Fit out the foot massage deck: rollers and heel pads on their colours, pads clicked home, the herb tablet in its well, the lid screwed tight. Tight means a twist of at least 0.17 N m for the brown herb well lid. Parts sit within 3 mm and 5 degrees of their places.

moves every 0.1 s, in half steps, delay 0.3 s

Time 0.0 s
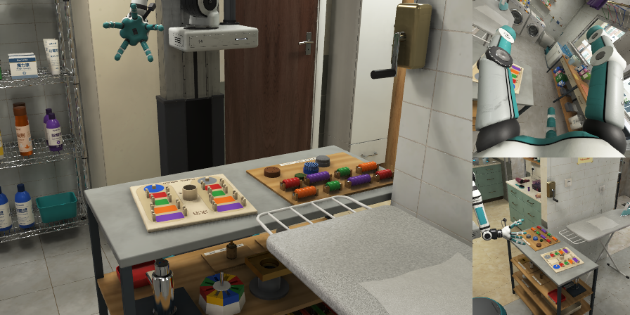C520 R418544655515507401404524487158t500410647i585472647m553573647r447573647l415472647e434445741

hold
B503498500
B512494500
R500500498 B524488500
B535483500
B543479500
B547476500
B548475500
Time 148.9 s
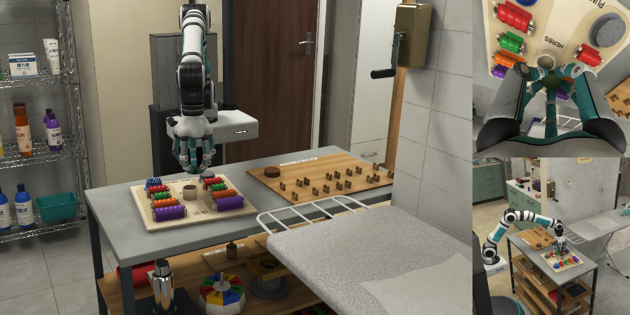C520 R468627571500600495599499484030t500478646i522493646m513519646r486519647l479493647e465537671

hold
hold
hold
hold
R502498502
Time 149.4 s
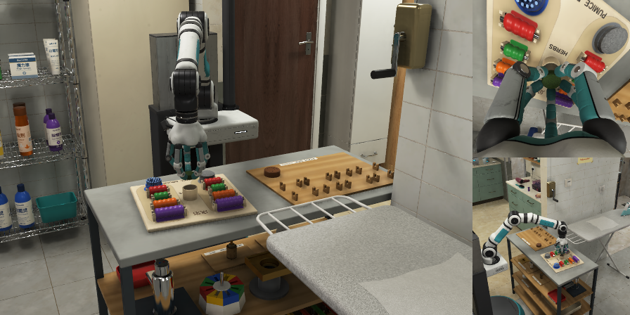C520 R467629570500600500599500484030t500477646i522492646m514519646r486519647l478493647e465539669

hold
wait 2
R498514500
R498528500
R498530500
R500522500
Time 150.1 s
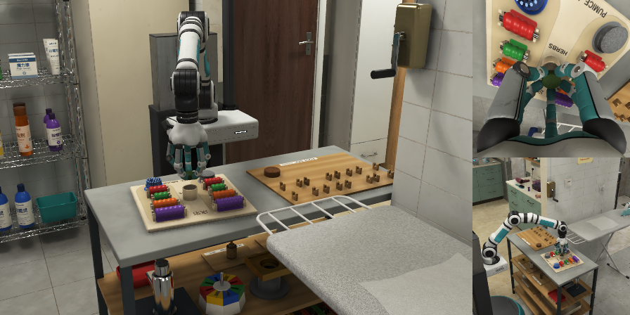C520 R467629570500600500599500484030t500477646i522492646m514519646r486519647l478493647e465539668

R500516502
R498512502
R498508502
hold
R500500502
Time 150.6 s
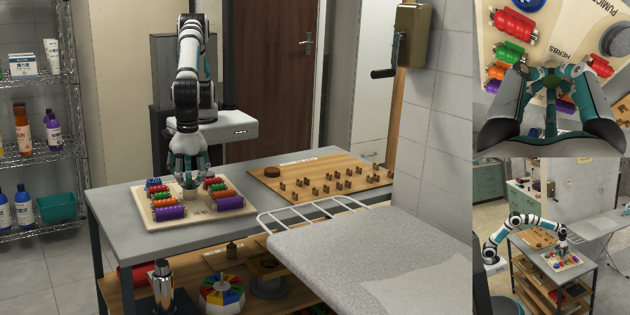C520 R467636570500600500599500484030t500477646i522492646m514519646r486519647l478493647e465541667

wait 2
Rt500503498i496502498m498496498r503497498l504501498
Rt500501500i499500500m500499500r500499500l501500500
Rt500499500i501500500m500501500r500501500l499500500
Rm500501500r499501500l499500500
Rt500499500i501500500m500501500l499500500
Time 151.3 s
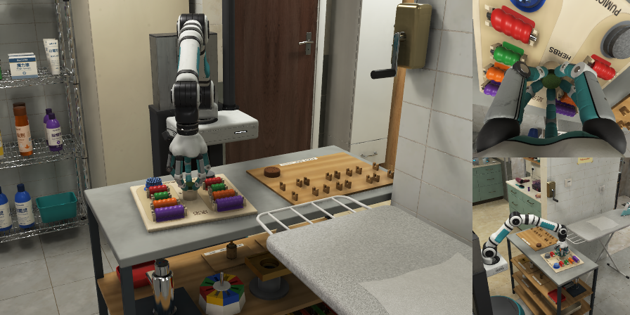C520 R467637570500600500599500484031t500477646i522492646m514519647r486519647l478493647e465541666

Rt500499500m501501500r499501500l499500500
Rt500495500i504498500m503503500r497504500l495498500
Rt500492500i508497500m505506500r496506500l492497500
Rt500490500i510497500m506508500r494508500l490497500
Rt500489500i511497500m506509500r494509500l489497500
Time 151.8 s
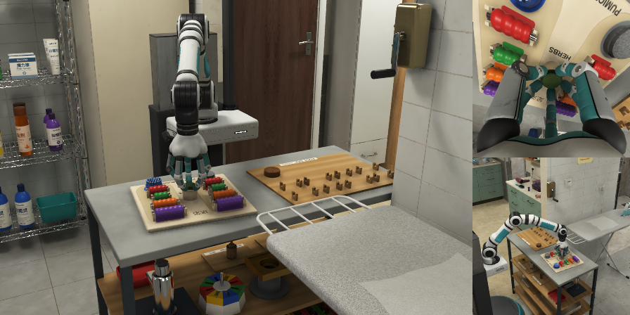C520 R467637570500600500599500484035t500475647i524492647m515521647r485521647l476492647e465541666

hold
Rt500496500
hold
hold
R498496502
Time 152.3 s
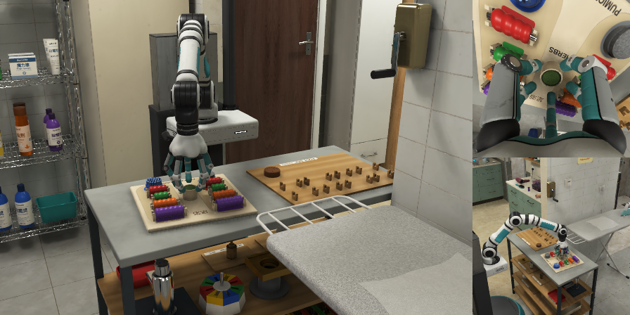C520 R467637570500600500599500484062t500460647i537488647m523531647r477531647l463488647e465541666

R498490502
R500480502
R500468502
R505460507496498499500
R514456514492494499500
R528460524484488500500
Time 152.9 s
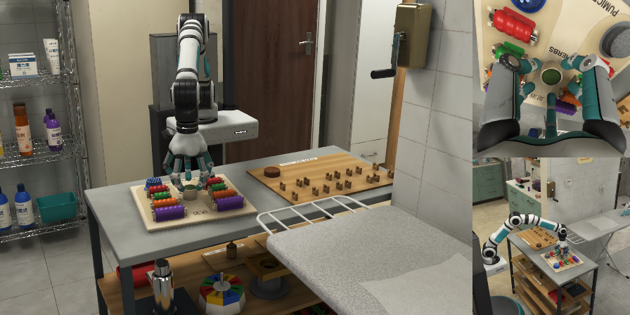C520 R467635570500600500599500484063t500460647i538488647m523532647r477532647l462488647e465540667

R539472533476480500500
R544480538472476500500
R544486538472474500500
R546490538472474502500
R546492540472474502500
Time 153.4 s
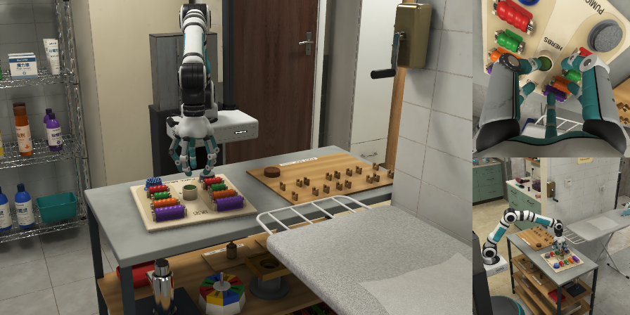C520 R474626575501599486600498496063t500460647i538488647m523532647r477532647l462488647e467530683

R544492540472474500500
R544494538472474500500
R544496538476474502500
R546498538482474505500
R546498536489474506500
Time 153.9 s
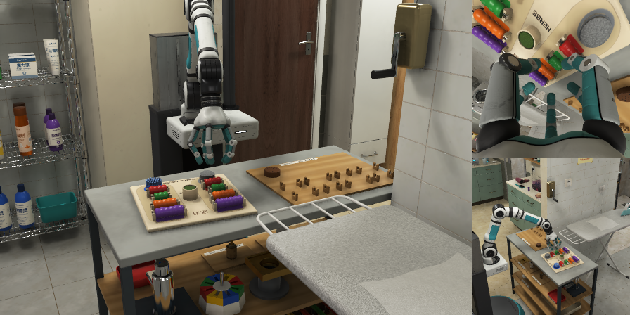C520 R485623583505593463598501518063t500460647i538488647m523532647r477532647l462488647e468523698

R544498536495476505500
R544498536497476507500
R546500536499474506500
R546502536503474508500
R544502534507476509500
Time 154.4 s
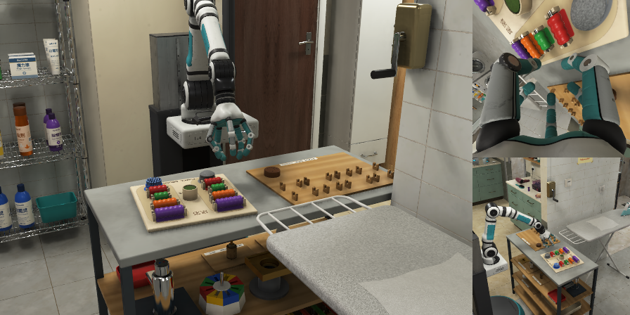C520 R499623594513587452590510541063t500460647i538488647m523532647r477532647l462488647e467520711

R546502534514476512500
R546504534520474513500
R546506534524474515500
R545506532524474515500
R545510532524474515500
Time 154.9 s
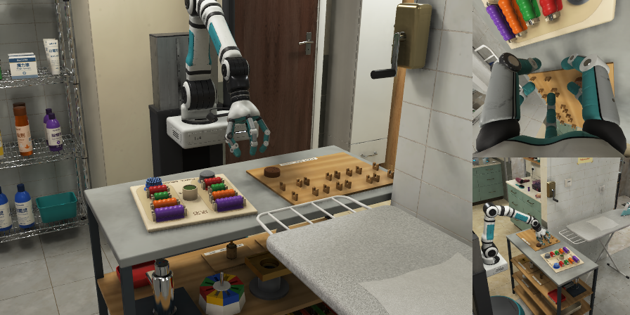C520 R512624603514591461577514562063t500460647i538488647m523532647r477532647l462488647e469520711

R545512532524472515500
R541516528524474515500
R534520523524476515500
R523520517522482513500
R511516508515488508500
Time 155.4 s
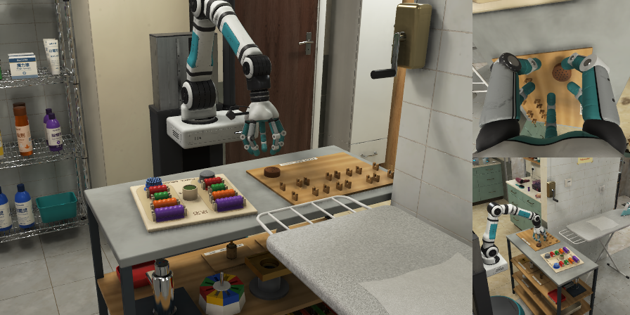C520 R523626611508598483559509580064t500460647i538488647m523532647r477532647l462488647e475522704

R503510504507494503500
R498504502502498500500
hold
hold
R498498500500500500500
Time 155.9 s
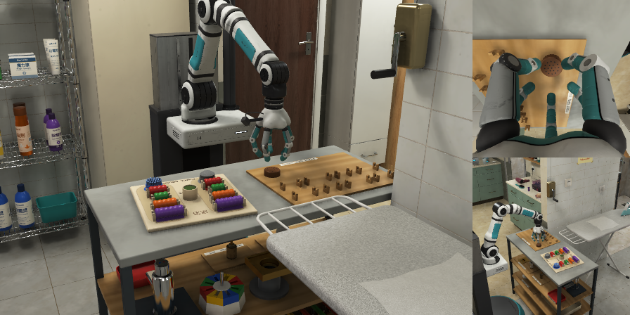C520 R529631615500600500546500589064t500460647i538488647m523532647r477532647l462488647e481526695

hold
R496512501
R496538501
R496554501
R496554503
R496540503
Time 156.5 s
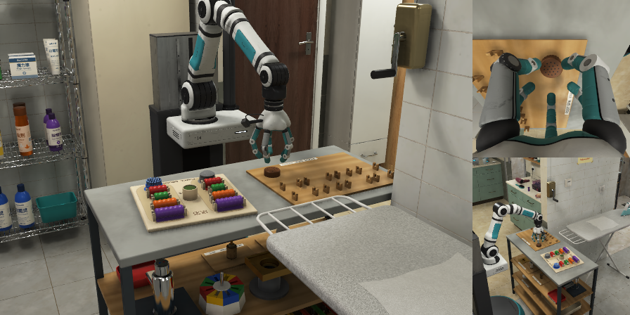C520 R529635616500600500546500589064t500460647i538488647m523532647r477532647l462488647e482527694

R498524500
R498512500
hold
hold
hold
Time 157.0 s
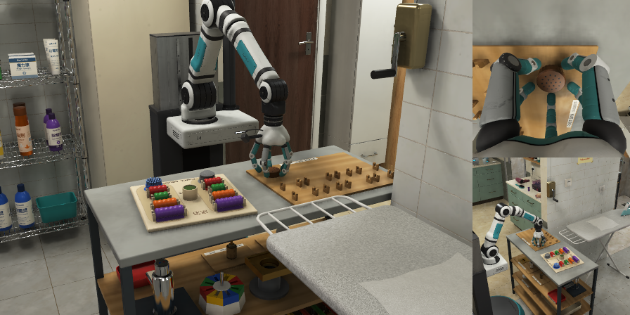C520 R529645615500600500546500589064t500460647i538488647m523532647r477532647l462488647e484529690

hold
hold
R496498501
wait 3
Rt500504500i496501500m497496500r502497500l504501500
Rt500507500i493502500m495493500r504494500l508502500
Rt500510500i490503500m494491500r506491500l510503500
Rt500505500i495502500m496495500r503495500l506502500
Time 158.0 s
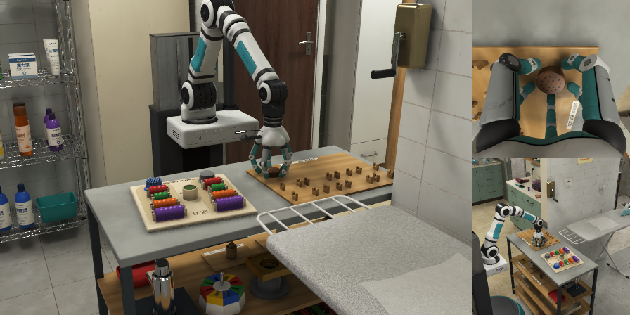C520 R528645616500600500546500589063t500460647i538488647m523532647r477532647l462488647e484529690

Rt500503500i495502500m499499500r504495500
Rt500503499i497501499m497496498r503496498l505502498
Rt500507497i492503497m494491496r506492496l509503496
Rt500510496i488504494m491488494r508489494l514504494
R498494502t500510496i487504494m491488494r508489494
R498486502l513504495
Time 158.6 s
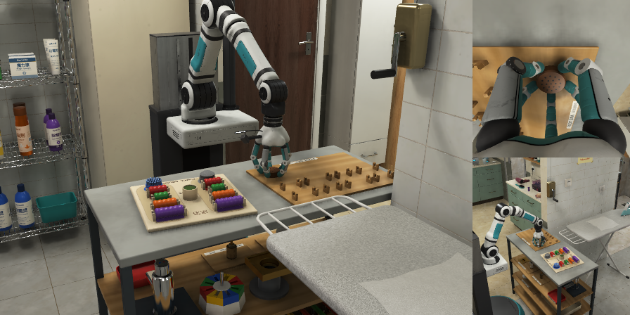C520 R528645616500600500546500589048t500468647i530490647m519526647r481526647l469490647e484529690

R496472501
R496454501i488504495
R487440494493498495500
R473434484482498491500
R453440473472496488500
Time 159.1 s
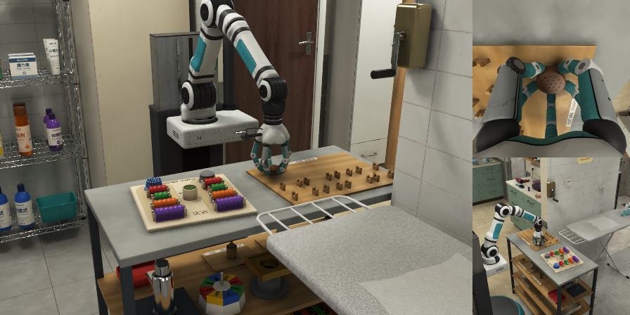C520 R528641616500600500546500589046t500469647i529490646m518525647r482525647l470490647e483527692

R440452463468494487500
R433466458464494489500
R433474456462494492500
R431480456461494496500
R428484454461494498500
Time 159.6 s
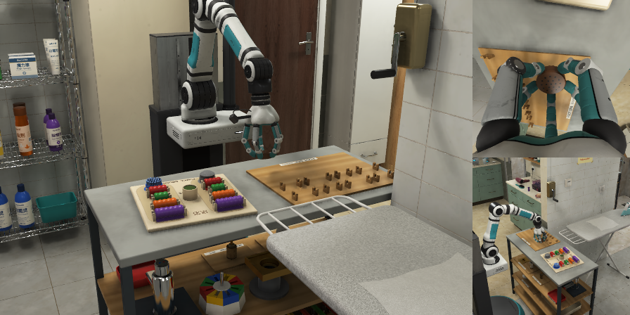C520 R518627608510597479544515589046t500469647i529490646m518525647r482525647l470490647e472521706

R430490452468496501500
R430492452479496505500
R430494450494496511500
R429494448510496515500
R429498448525496516500
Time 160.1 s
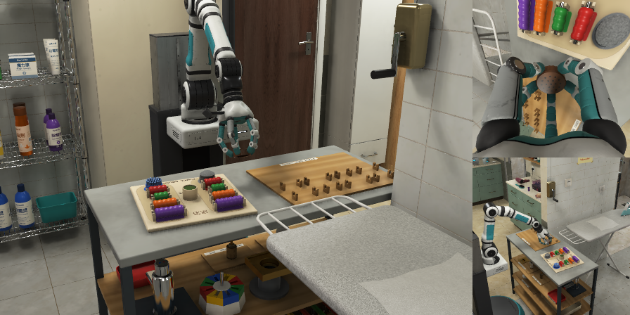C520 R500622595514586450540541582046t500469647i529490646m518525647r482525647l470490647e467520711

R431502448533496515500
R431504446535496515500
R431508446536494513500
R436512451536494509500
R443518458537494505500
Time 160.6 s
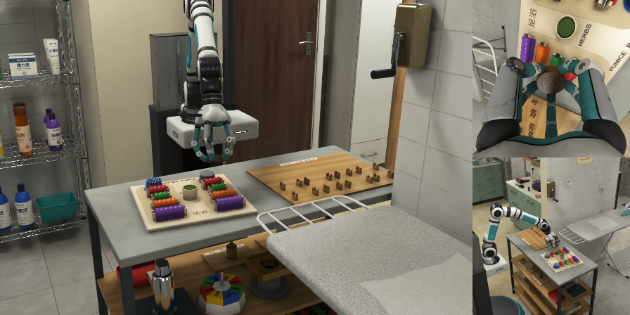C520 R482622581505594466531531590046t500469647i529490646m518525647r482525647l470490647e467525693

R459520470531496503500
R477520483520498501500
R491512495510498500500i488503495m491489494r507489495
R496504501
hold
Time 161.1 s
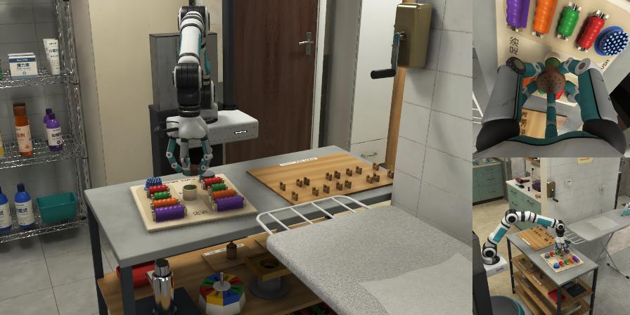C520 R468627571500600496525504597046t500469647i529490646m518525647r482525647l470490647e465536672

hold
hold
hold
R502498502
hold
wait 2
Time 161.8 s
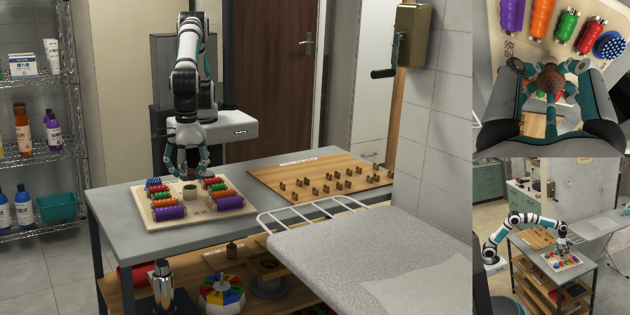C520 R467629570500600500524500597046t500468647i529490646m518525647r481525647l470490647e465539668

R500516502
R501534504
R499538504
R498526502
R498518502
R500514502
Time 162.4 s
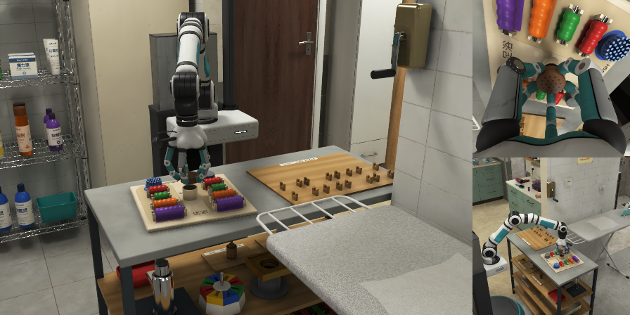C520 R467634570500600500524500597046t500468647i529490646m518525647r481525647l470490647e465540667

R500510502
R500506502500504500500
R500502502500524500500
R500500502500548500500
R500500502500574500500
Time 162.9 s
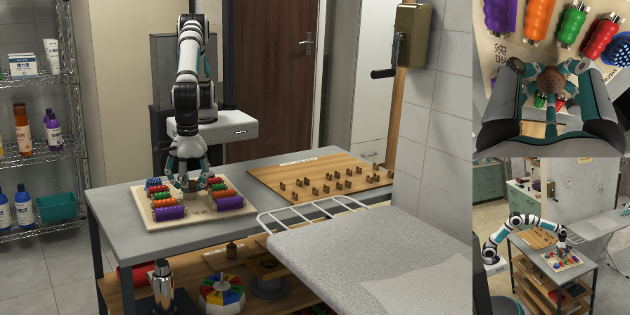C520 R467638570500600500524500597046t500468647i529490646m518525647r482525647l470490647e465541666

R500500502500596500500
R500500502500606500500
R500500502500606500500
R500500502500606500500
R500500500500606500500
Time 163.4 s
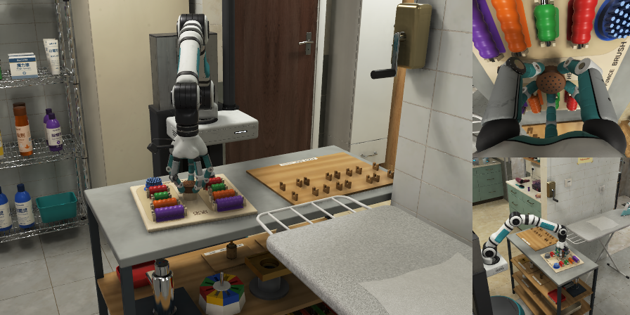C520 R467638570500600500576500565046t500468647i529490646m518525647r482525647l470490647e465541666

R500500500500608498500
R498500502500608498500
R498500502500606500500
R498500500500606500500
R498500500500606500500
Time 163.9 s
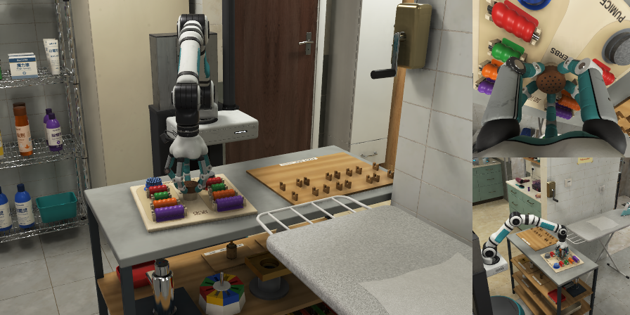C520 R467638570500600500598500482046t500468647i529490646m518524647r482525647l470490647e465541666

R498500502500608498500
R498500502500608500500
R498500502500606500500
R498500502500606500500
R498500502500608500500t500510496m491490495r506488495l513503495
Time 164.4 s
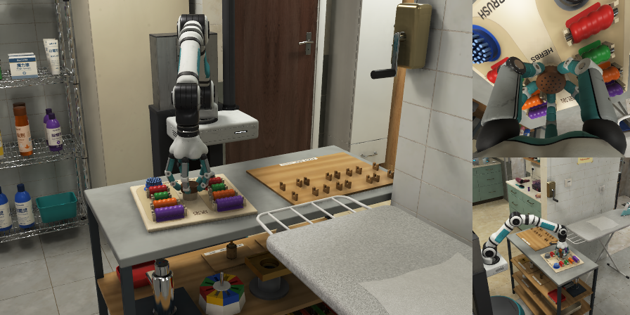C520 R467638570500600500530500404046t500469647i529490646m518525647r482525647l470490647e465541666

R498500502500608500500
R498500502498606500500
R498500502498606500500
R498500502500606500500
R498500502500606500500
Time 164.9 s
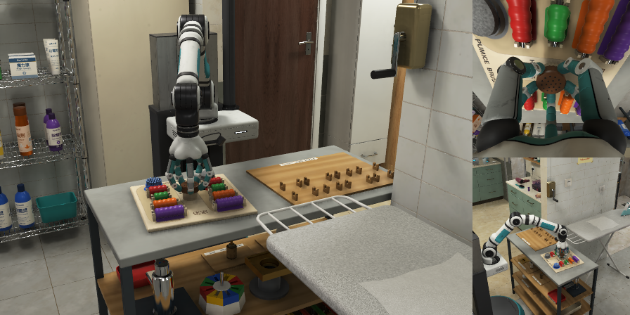C520 R467639570500600500437500423046t500469647i529490646m518525647r482525647l470490647e465541666

R498500502500608500500
R498500502498608500500
R498500502498606500500
R498500502500606500500
R500500502500606500500
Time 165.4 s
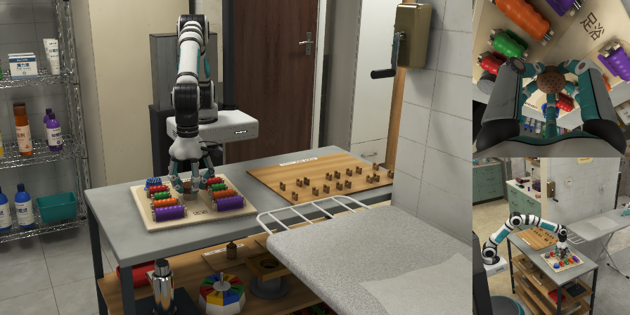C520 R467639570500600500401500511046t500469647i529490646m518525647r481525647l470490647e465541666

R500500502500606500500
R500500502500592500500
R500500502500572500500
R500500502500544500500
hold
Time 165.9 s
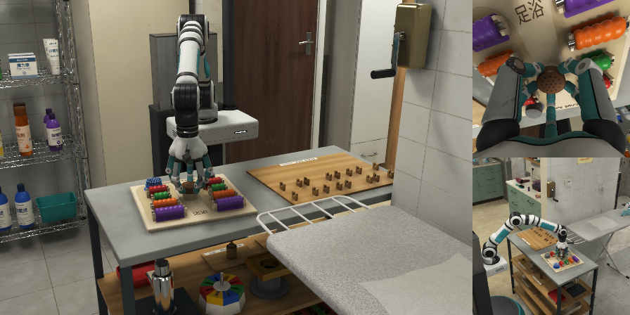C520 R467639570500600500453500588046t500469647i529490646m518525647r481525647l470490647e465541666

hold
Ri489503496m493490496r506490496l512503496
Rt500504498i495501498m497496498r503496498l505502498
Rt500499500i500499500m499500500r499500500l500500501
Rm500501500l499500500
Ri501500500r499500500
Rt500499500m500501500r500501500l499500500
R500500502t500498500i502500500m501501500r499502500l498499500
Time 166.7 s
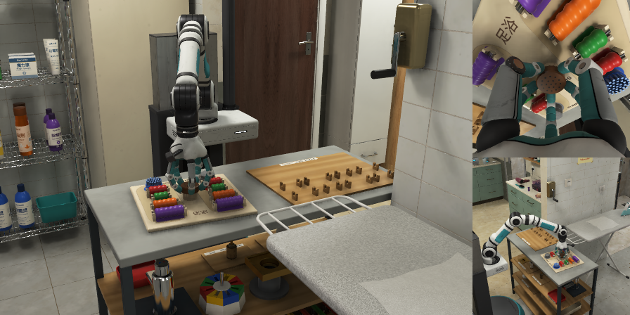C520 R467639570500600500478500597049t500467647i531490647m519526647r481526647l469490647e465541666

Rt500497500i503499500m502502500r498502500l497499500
hold
Rt500499500m501502500r499501500
hold
R498498502500486500500
R498498502500464500500
R500498502500436500500
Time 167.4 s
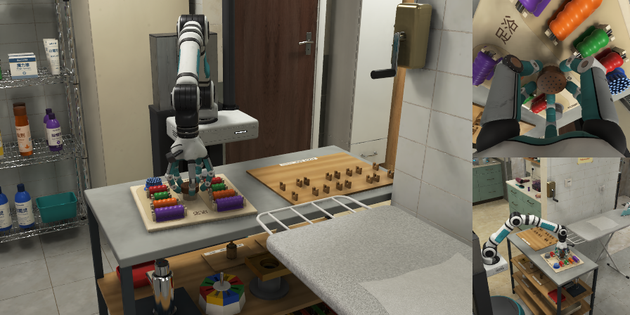C520 R467639570500600500477500597055t500464647i534489647m521529647r478528647l466489647e465541666

R500498500500412500500
R500498500500398500500
R498498502500394500500
R498498502500396500500
R500498502500396498500
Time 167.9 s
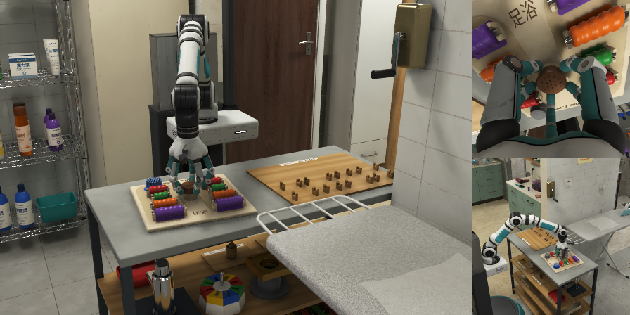C520 R467639570500600500431500572056t500464647i534489647m521529647r478528647l465489647e465542666

R500498502500396498500
R498498502500396500500
R498498502500394500500
R500498502500394500500
R500498500500396500500
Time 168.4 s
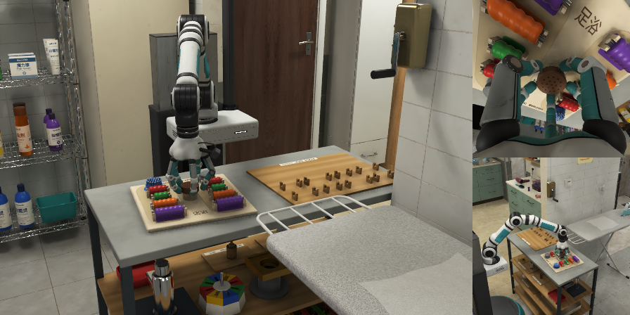C520 R467639570500600500401500483056t500464647i534489647m521529647r478528647l465489647e465541666

R500498500500396500500
R498498502500396500500
R498498502500396500500
R500498502500394500500
R500500502500394500500
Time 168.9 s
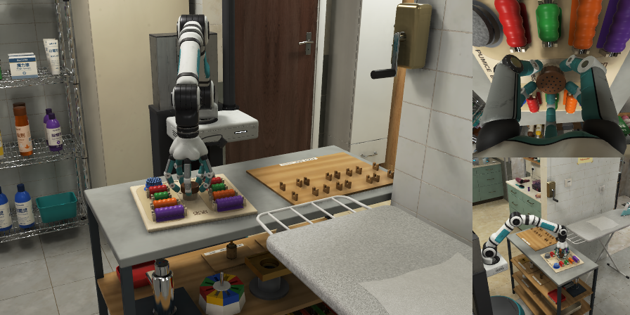C520 R467639570500600500450500414056t500464647i534489647m521529647r478528647l465489647e465541666

R500498502500396500500
R498498502500396500500
R498498502500396500500
R498498502500396500500
R500498500500396500500
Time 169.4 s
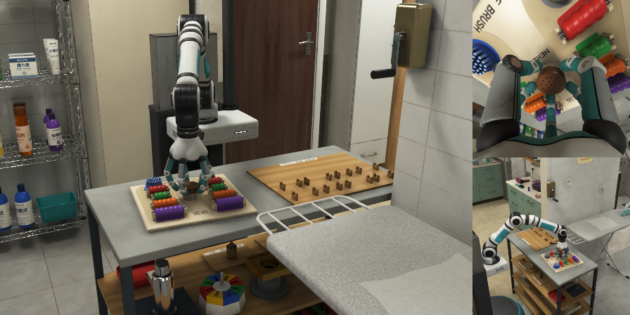C520 R467639570500600500552500414056t500464647i534489647m521529647r478528647l465489647e465541666

R500498500500394500500
R500498502500394500500
R500498502500396500500
R498498502500396500500
R498498502500396500500
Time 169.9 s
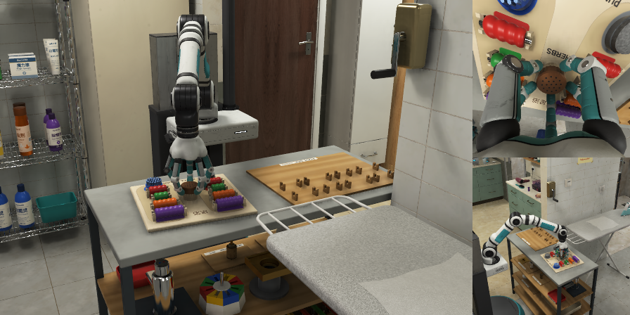C520 R467639570500600500600500495056t500464647i534489647m521529647r478528647l465489647e465541666

R498498502500396500500
R500498502500396500500
R500498502500410500500
R500498502500432500500
R500498502500460500500
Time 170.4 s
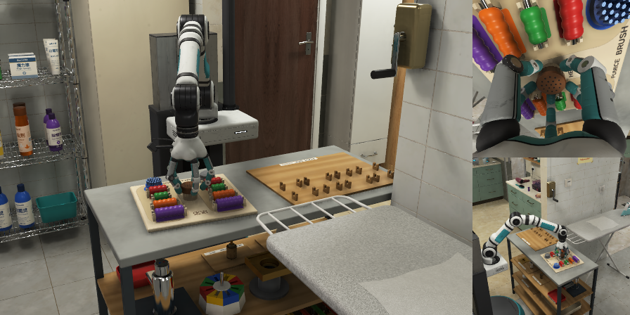C520 R467639570500600500561500579056t500464647i534489647m521529647r478528647l465489647e465541666

R498498502500484500500
hold
hold
Rt500501500i499500500m499498500r501499500l502501500
Rt500505500i496501500m497495500r504496500l505502500
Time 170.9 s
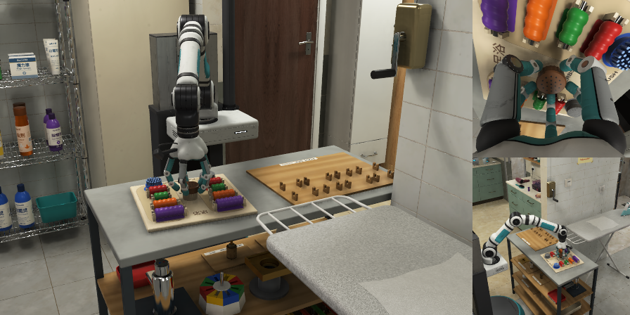C520 R467639570500600501522500598056t500464647i534489647m521529647r478528647l465489647e465541666

Rt500508500i492502500m495493500r505494500l508503500
Rt500510500i490503500r506492500l510503500
Rt500502499i499501499m498497499r502498499l503501499
R500500502t500505497i495502497m495493496r505494496l508502496
Rt500508496i490503495m492489494r507489494l513504494
Rt500510496i488504495m491488494r508488494l514505494
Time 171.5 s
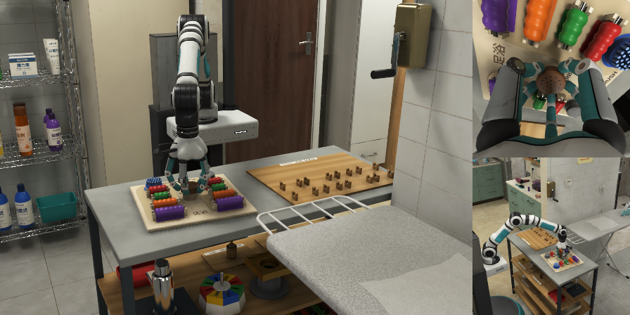C520 R467639570500600500522500597047t500468648i530490648m519526648r481526648l469490649e465541666

hold
R500498502498514500500
R500498502498536500500l514504494
R500498500500564498500
R498498500500588498500
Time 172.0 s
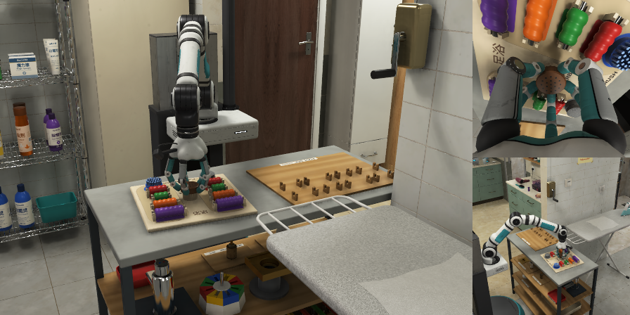C520 R467639570500600500524500597046t500468647i530490646m518525647r482525647l470491647e465541666

R498498502500602500500
R498498502500606500500
R500498502500606500500
R498498502500604500500
R498498502500604500500
